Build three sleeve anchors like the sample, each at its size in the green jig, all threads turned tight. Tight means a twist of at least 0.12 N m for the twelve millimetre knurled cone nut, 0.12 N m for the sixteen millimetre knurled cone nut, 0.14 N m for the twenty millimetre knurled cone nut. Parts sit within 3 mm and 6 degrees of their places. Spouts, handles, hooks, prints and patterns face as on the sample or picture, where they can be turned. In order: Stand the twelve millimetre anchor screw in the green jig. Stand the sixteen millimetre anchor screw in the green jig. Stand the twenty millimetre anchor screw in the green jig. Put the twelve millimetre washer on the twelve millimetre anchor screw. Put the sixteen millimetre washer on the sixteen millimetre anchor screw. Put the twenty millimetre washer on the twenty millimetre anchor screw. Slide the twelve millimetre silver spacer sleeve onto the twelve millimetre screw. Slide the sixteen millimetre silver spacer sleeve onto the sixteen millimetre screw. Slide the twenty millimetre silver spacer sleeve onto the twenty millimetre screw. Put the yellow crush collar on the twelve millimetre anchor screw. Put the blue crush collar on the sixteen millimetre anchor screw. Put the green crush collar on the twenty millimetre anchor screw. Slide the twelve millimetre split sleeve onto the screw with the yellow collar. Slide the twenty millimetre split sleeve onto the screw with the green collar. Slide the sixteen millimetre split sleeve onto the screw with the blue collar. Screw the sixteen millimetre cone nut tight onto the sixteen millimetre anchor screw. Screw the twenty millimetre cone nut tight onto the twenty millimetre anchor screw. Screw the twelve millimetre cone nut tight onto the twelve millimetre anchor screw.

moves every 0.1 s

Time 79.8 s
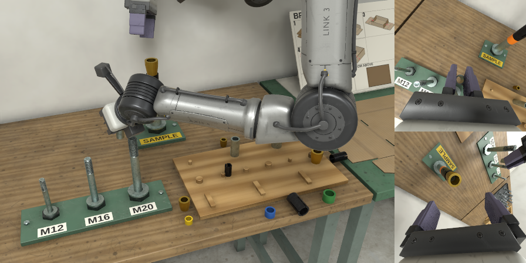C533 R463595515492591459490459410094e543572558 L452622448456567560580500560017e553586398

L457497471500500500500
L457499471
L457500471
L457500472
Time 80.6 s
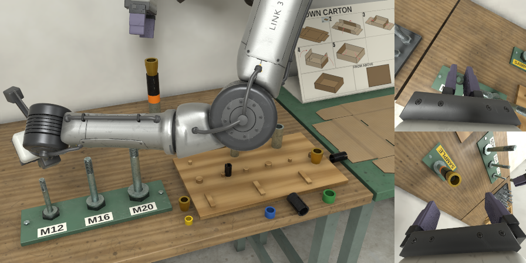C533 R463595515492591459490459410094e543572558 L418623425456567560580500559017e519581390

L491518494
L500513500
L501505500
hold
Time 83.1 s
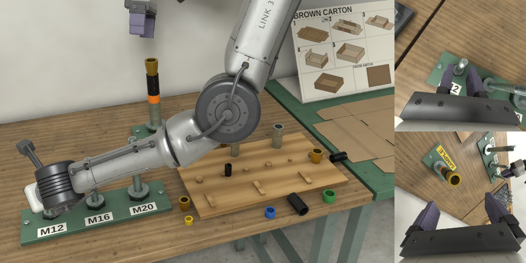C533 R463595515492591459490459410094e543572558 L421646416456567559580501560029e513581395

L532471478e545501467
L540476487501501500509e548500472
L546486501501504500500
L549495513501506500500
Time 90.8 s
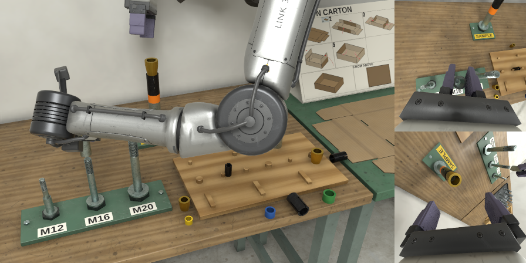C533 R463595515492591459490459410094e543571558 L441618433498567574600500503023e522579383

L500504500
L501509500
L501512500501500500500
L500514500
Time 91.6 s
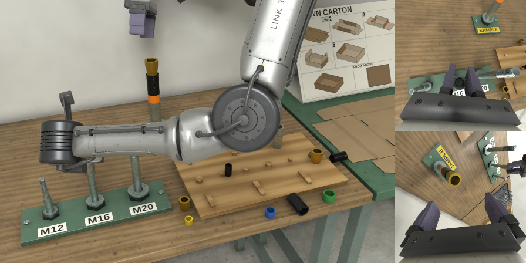C533 R463595515492591459490459410094e543571558 L441633433498566575600500503023e520580388

L500536500
L500534499
L500529499
L500522500499500500512
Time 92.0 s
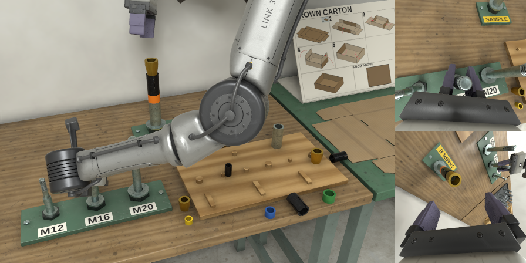C533 R463595515492591459490459410094e543571558 L441647433498566575600500503023e515581394

L500512500
L500504499
L500501499
hold
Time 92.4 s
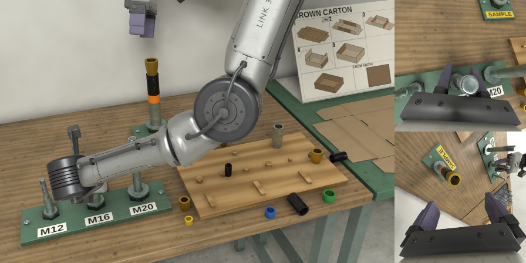C533 R463595515492591459490459410094e543571558 L441651433498566575600500503035e514581395

hold
L500493492
L500484483
L501475471
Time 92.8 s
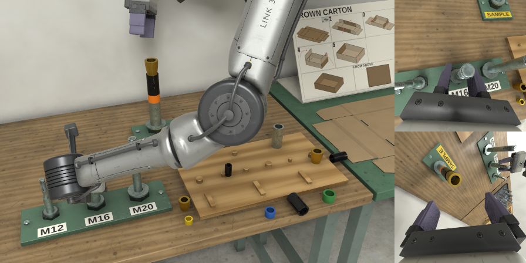C533 R463595515492591459490459410094e543571558 L441646428498567575600500503035e515580392

L505470467
L519471473
L534476485501501500508
L545488501501503500500
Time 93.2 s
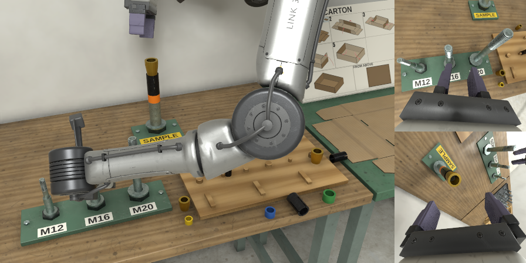C533 R463595515492591459490458410094e543571558 L449635419498567575600500502035e527578380

L549497513500505500500
L551501520500507500500
L552502520501507500500
L551502519501507499500
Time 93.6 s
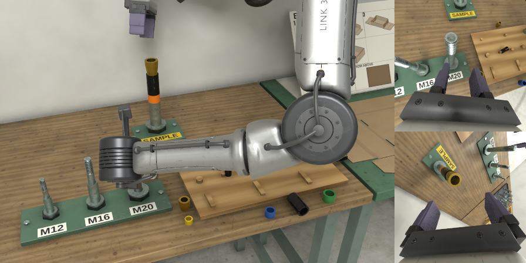C533 R463595515492591459490458410094e543571558 L473635427505566575600500492043e545579378

L550502520500507499500
L550502521500506500500
L550502521500506500500
L549502523500507500500
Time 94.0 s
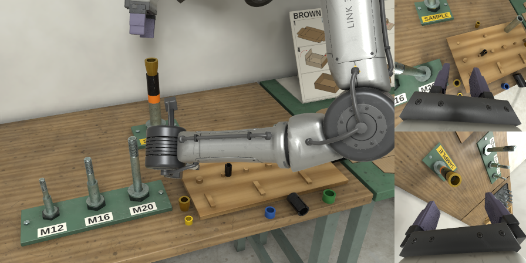C533 R463595515492591459490459410094e543571558 L495636436513567573598500483043e560577378

L546502526500507500500
L544502529500506500500
L544501530500506500500
L542501533500507500500
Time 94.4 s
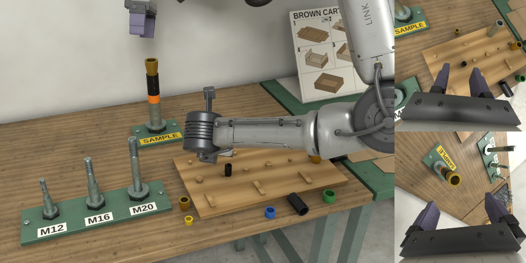C533 R463595515492591459490459410094e543571558 L514636449520567571596500473043e572575381

L540502535500507500500
L538502537501507499500e518501519
L538501537500507499500
L538501537500506500500
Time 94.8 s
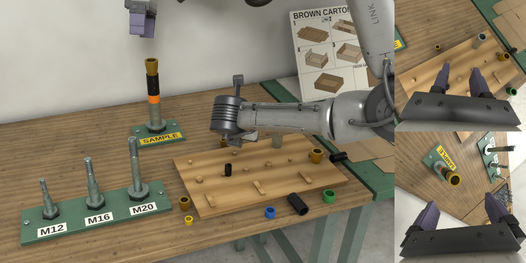C533 R463595515492591459490459410094e543571558 L531637465527567569593500463043e580575389

L538501538500506500500
L538502538500507500500
L537502538500506500500
L536502536500505500500
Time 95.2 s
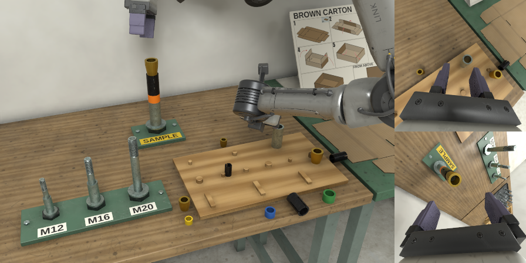C533 R463595515492591459490459410094e543571558 L547638481533567567589500455043e586575398

L535503534500504500500
L524508525500503500500
L513512513
L504509504
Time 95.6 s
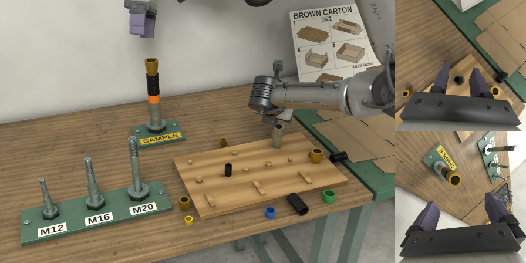C533 R463595515492591459490459410094e543571558 L556641491536567565588500452043e589575406

hold
hold
hold
L501510500
L502519500
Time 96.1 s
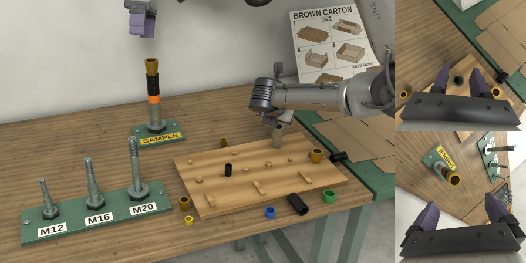C533 R463595515492591459490459410094e543571558 L556643491536567565588500452043e589575406

L501521500
L500518500
L500512499
L500504500
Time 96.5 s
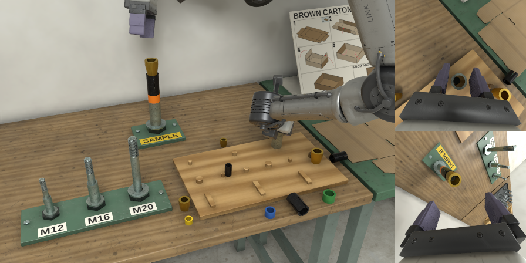C533 R463595515492591459490459410094e543571558 L557651491536567565588500452043e586577408

hold
L500500500500500500477
hold
hold
hold
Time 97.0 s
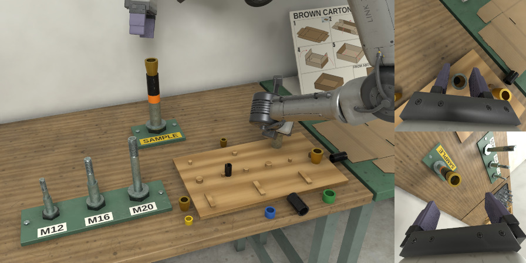C533 R463595515492591459490459410094e543571558 L557651491536567565588500452037e586577408

hold
hold
hold
hold
L500490500
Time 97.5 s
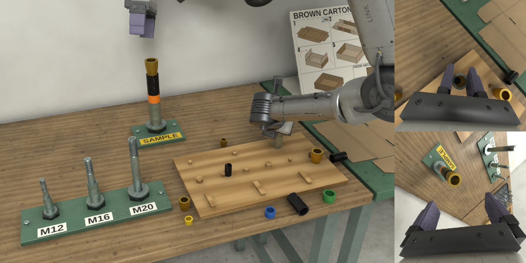C533 R463595515492591459490459410094e543571558 L557651491536567565588500452028e586577408

L499478499
L494465497
L487459492
L474464486
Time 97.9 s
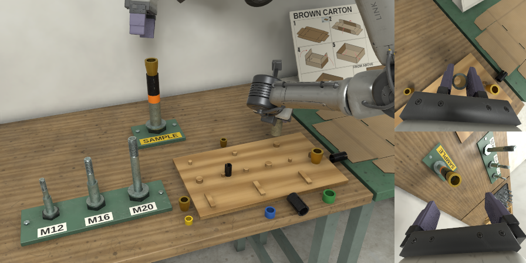C533 R463595515492591459490459410094e543571558 L554638489535567565588500452028e589575404

L464473480
L457480478
L456484476
L456485476
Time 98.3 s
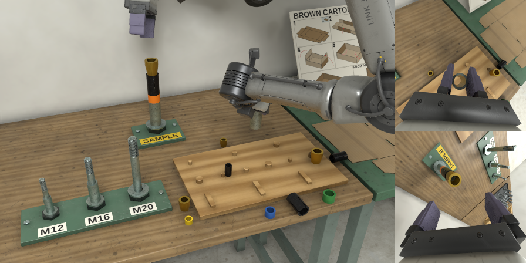C533 R463595515492591459490459410094e543571558 L537628479536567565588500452028e581578398

L456485476
L456485477
L456484476
L456484476
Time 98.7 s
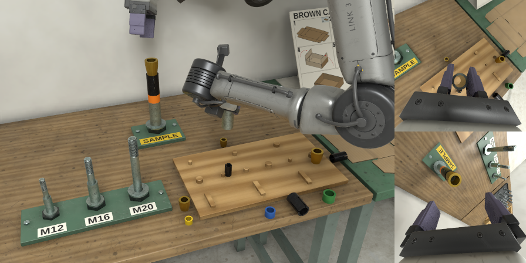C533 R463595515492591459490459410094e543571558 L518621469536567565588500452028e568581392

L456485476
L456485476
L456485476
L456485476
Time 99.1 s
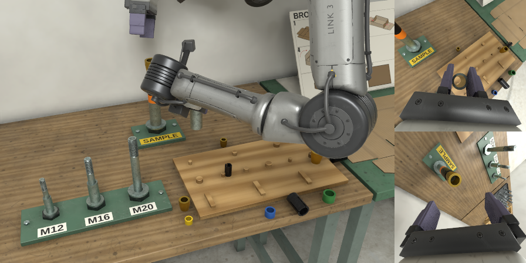C533 R463595515492591459490459410094e543571558 L499615458536567565588500452028e553582387

L456485476e466500494
L456484476
L457485477
L457485476
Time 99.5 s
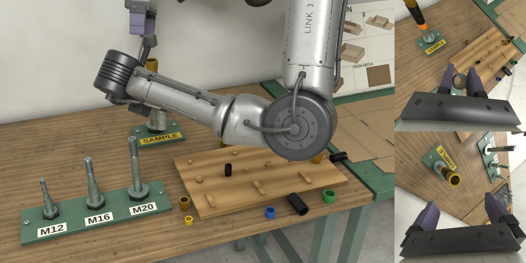C533 R463595515492591459490459410094e543571558 L480608448536567565588500452028e538581384

L460487478e462488482
L470497484e471488484
L483506490
L494507497
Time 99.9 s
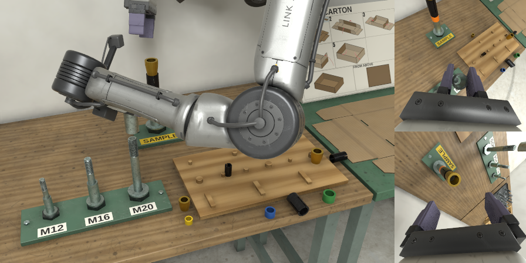C533 R463595514492591459490458410094e543571558 L467606440536567565588500452028e526577379

hold
hold
L500500500
hold
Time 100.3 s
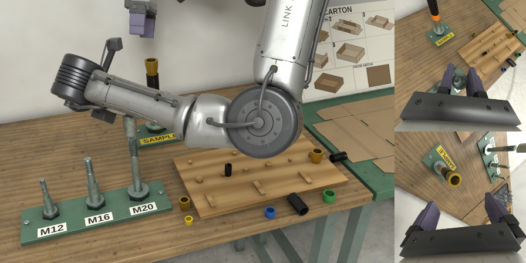C533 R463595515492591459490459410094e543571558 L467607440536567565588500452028e526577379

hold
L500505500
L501510500
L501512500
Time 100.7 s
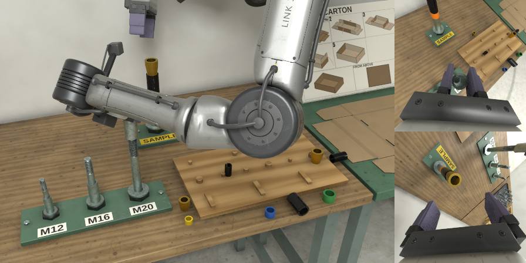C533 R463595515492591459490459410094e543571558 L467610440536567565588500452028e526578379

L500512500
L499519500
L500527500
L501533500
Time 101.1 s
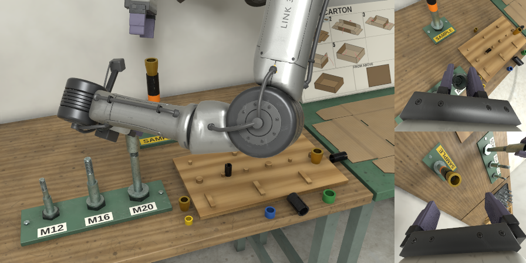C533 R463595515492591459490459410094e543571558 L467620440536567565588500452028e526579381

L500535500
L499535499
L499535500
L500535500
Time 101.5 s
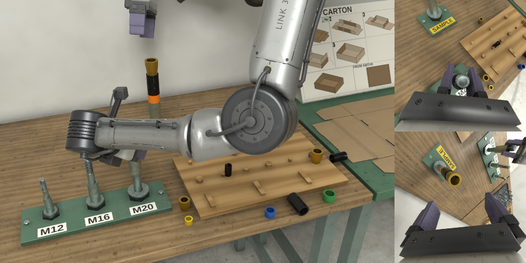C533 R463595515492591459490459410094e543571558 L467635440536567565588500452028e525580386

L500534500
L500529500
L500523500499500500512
L500512499
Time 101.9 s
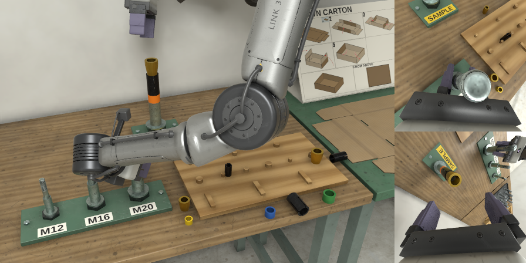C533 R463595515492591459490459410094e543571558 L467647440536567565588500452028e522581390

L499504499
hold
L500500500
hold
hold
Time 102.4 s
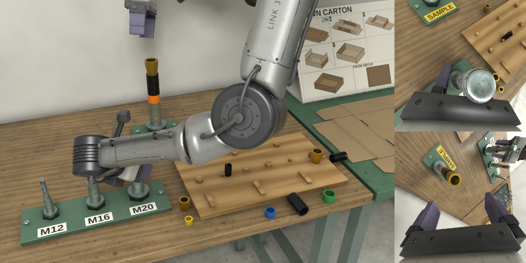C533 R463595515492591459490459410094e543571558 L467647440536567565588500452040e522581391

hold
L497493494
L493485486
L487477476
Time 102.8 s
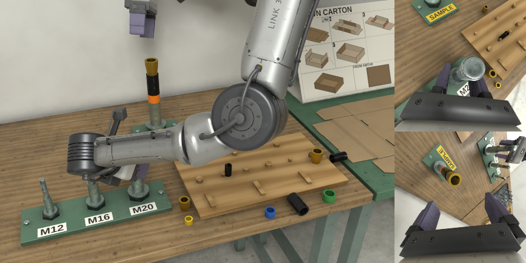C533 R463595515492591459490459410094e543571558 L465643436536567565588500452040e521580388

L487472470
L500478469500498500500
L518491471500496500492
L534508481501493500500
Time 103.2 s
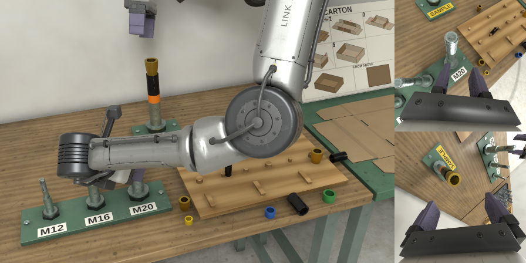C533 R463595515492591459490458410094e543571558 L468636423533567566590500456040e526577379

L541519491501491500500
L543524497500490500500
L543525497500489500500
L542525496500490500500
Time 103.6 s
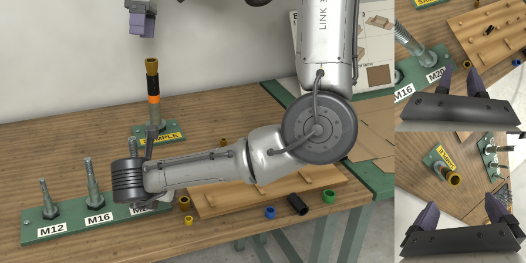C533 R463595515492591459490458410094e543571558 L486646422522567571595500470032e545578377

L539524496500491500500
L526521498
L513518499500498500500
L504511500
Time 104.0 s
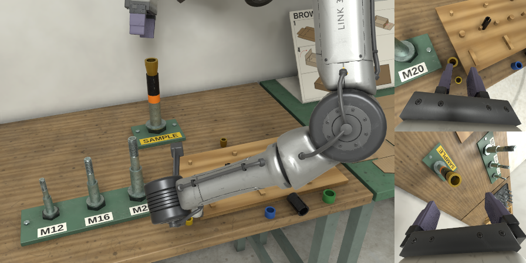C533 R463595515492591459490459410094e543571558 L496655421517567572597500477032e555578379

L501505500
hold
hold
hold
hold
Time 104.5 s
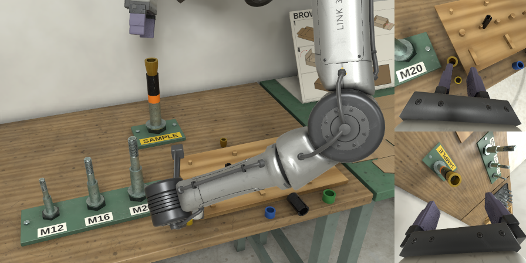C533 R463595515492591459490459410094e543571558 L496655421517567572597500477032e555578379

L501508499
L501515499
L501518500
L500516500
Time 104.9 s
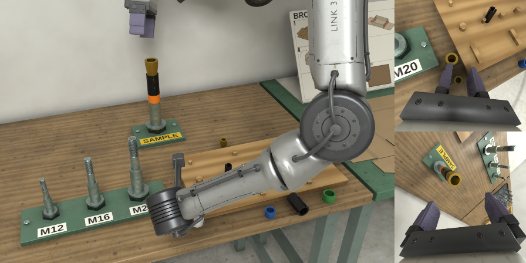C533 R463595515492591459490459410094e543571558 L496661421517567572597500477032e553580382

L500510500
hold
hold
L500500499500500500482
hold
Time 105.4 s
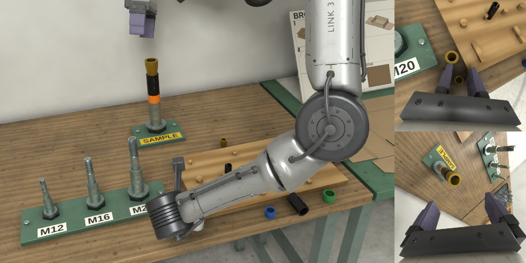C533 R463595515492591459490459410094e543571558 L496663421517567572597500477032e551580383

L500500500
hold
hold
hold
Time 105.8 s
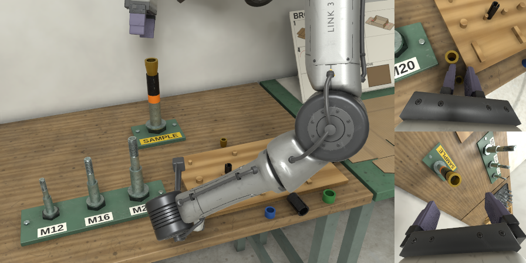C533 R463595515492591459490459410094e543571558 L496663421517567572597500477018e551580383

hold
hold
L500500500500500500495
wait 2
L499489500
L496478500
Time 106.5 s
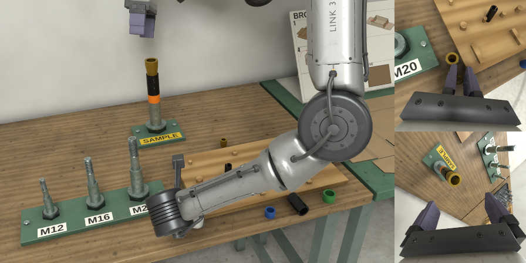C533 R463595515492591459490459410094e543571558 L496661421517567572597500477017e552580382

L483470500500497500500
L467467501500494500500
L456469503500492500500
L451474503501489500500
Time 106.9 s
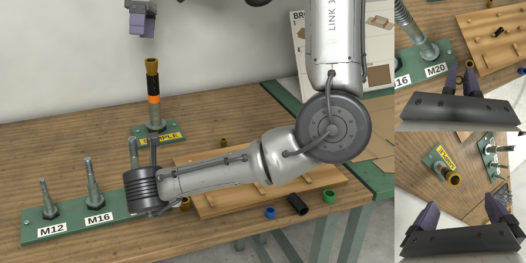C533 R463595515492591459490459410094e543571558 L481647421510567573599500486017e550579379

L449476503501487500500
L450476503500487500500
L449476502500487500500
L449477502500487500500
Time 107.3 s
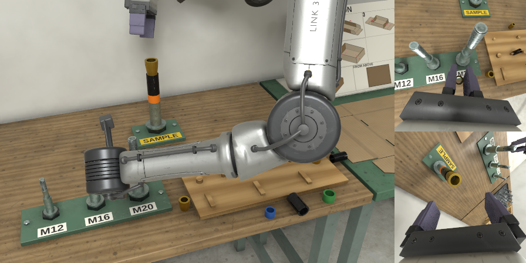C533 R463595515492591459490459410094e543571558 L459637422496567574600500506017e540580381

L448478503500487500500
L448480503500487500500
L447484502500487500500
L445488502500487501500
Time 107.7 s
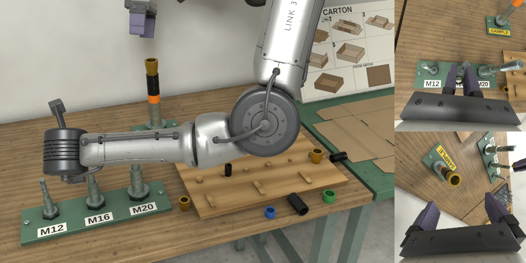C533 R463595515492591459490459410094e543571558 L436629423482567572597499525017e526580385

L445493502500488501500
L449499502499490500500
L464507501499494500500
L480512501
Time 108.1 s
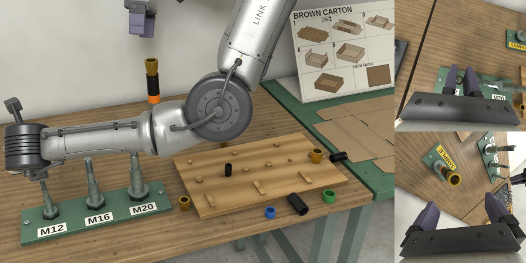C533 R463595515492591459490459410094e543571558 L417629423473567569593500536017e510578392

L493510501500499500500
hold
hold
hold
L501505499
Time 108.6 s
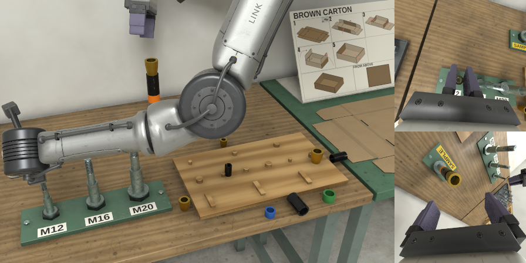C533 R463595515492591459490459410094e543571558 L416631424473567569593500537017e507577393

L501510500
L500512500
L500513500
L500519500
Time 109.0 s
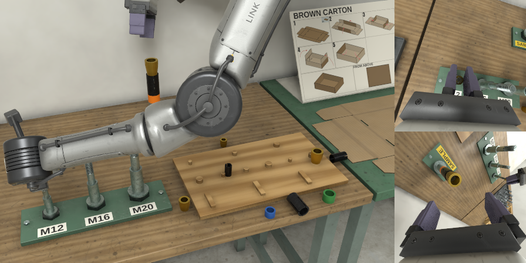C533 R463595515492591459490459410094e543571558 L416636424473567569593500537017e506577395

L500526500
L500526501
L500521500499500500512
L500512499
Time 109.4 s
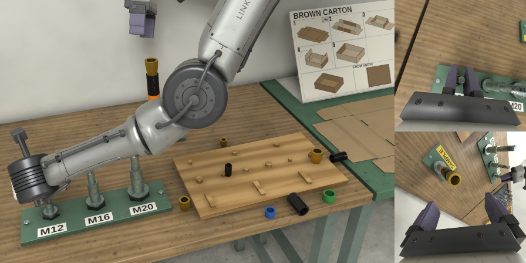C533 R463595515492591459490459410094e543571558 L416646424473567569593500537017e500576399

L500504499
hold
hold
L500500500
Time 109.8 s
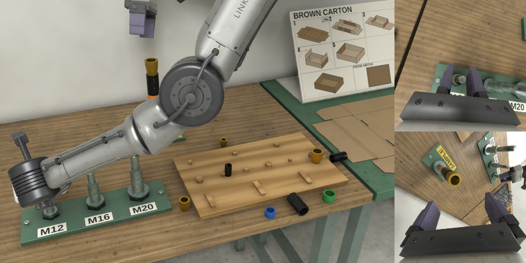C533 R463595515492591459490459410094e543571558 L416647424473567569593500537029e499575399

hold
hold
L503493492
L507484484
L514476474
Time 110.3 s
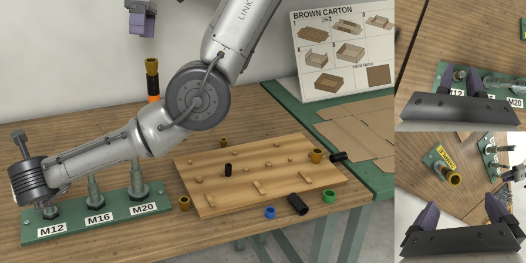C533 R463595515492591459490459410094e543571558 L418644420473567569593500537029e503576396

L522473472
L535481479
L547492490501501500509
L554502501501502500500
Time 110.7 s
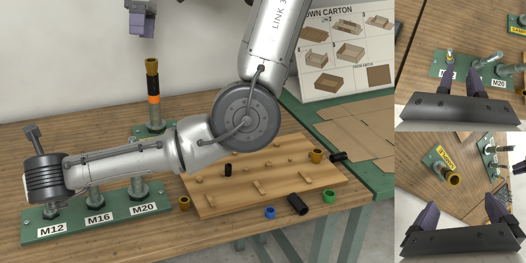C533 R463595515492591459490458410094e543571558 L432636411473567569593500536029e522579385

L554506506501503500500
L553508508501503500500
L553508508
L554509508500502500500
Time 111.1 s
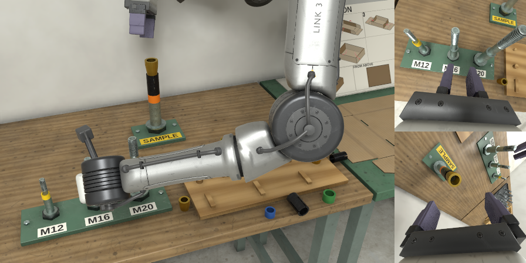C533 R463595515492591459490458410094e543571558 L455639414475567570594500533029e544581384

L554509508500503500500
L553508508500503500500
L553508507501503500500
L554508507501503500500
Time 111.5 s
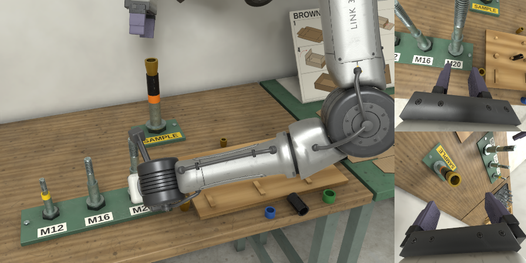C533 R463595515492591459490458410094e543571558 L475642417478567571595501530038e563579384

L553508507500503499500
L553508508500503499500
L553508507500503500500
L553508507500502500500
